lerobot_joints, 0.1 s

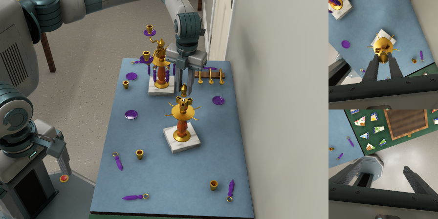R joints 110 47 -88 122 -70 96 -103, 478 -211 1180, 0 0 -100, 0 -100 0, 128. L joints 84 68 -82 117 89 -93 142, 511 393 1026, 0 0 -100, 100 6 0, 27. Torso joints 768. Base. Camera 893 -414 1821, -35 61 -71, 87 50 0
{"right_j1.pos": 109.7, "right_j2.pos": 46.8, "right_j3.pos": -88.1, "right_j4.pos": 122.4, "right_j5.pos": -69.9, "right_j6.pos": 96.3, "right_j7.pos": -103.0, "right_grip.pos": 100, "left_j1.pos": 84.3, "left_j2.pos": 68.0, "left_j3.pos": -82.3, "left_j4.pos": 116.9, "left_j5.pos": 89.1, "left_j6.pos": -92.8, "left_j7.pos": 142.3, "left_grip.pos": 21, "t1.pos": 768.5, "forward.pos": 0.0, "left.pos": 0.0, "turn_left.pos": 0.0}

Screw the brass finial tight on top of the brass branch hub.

{"right_j1.pos": 109.7, "right_j2.pos": 46.8, "right_j3.pos": -88.1, "right_j4.pos": 122.4, "right_j5.pos": -69.9, "right_j6.pos": 96.3, "right_j7.pos": -103.0, "right_grip.pos": 100, "left_j1.pos": 84.1, "left_j2.pos": 68.1, "left_j3.pos": -82.4, "left_j4.pos": 116.9, "left_j5.pos": 88.8, "left_j6.pos": -92.6, "left_j7.pos": 142.2, "left_grip.pos": 15, "t1.pos": 768.5, "forward.pos": 0.0, "left.pos": 0.0, "turn_left.pos": 0.0}
